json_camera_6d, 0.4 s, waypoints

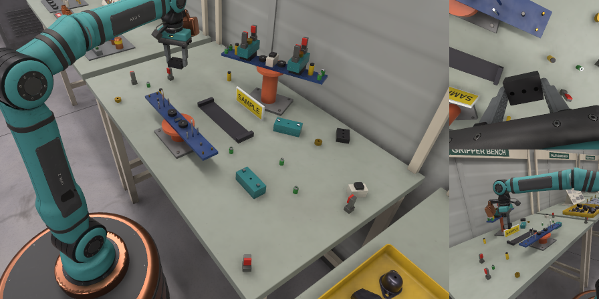R -176 -326 1255, 0 74 68, -94 -24 26, 56. Base. Camera 787, 0 -74 -67
{"arm": {"position": [-0.176, -0.326, 1.255], "rotation": [-0.349, 0.635, -0.690, -0.937, -0.237, 0.257], "gripper": 0.056}, "base": [0.000, 0.000, 0.000]}

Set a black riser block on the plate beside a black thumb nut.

{"arm": {"position": [-0.209, -0.248, 1.162], "rotation": [0.423, 0.610, -0.670, -0.906, 0.285, -0.313], "gripper": 0.046}, "base": [0.000, 0.000, 0.000]}
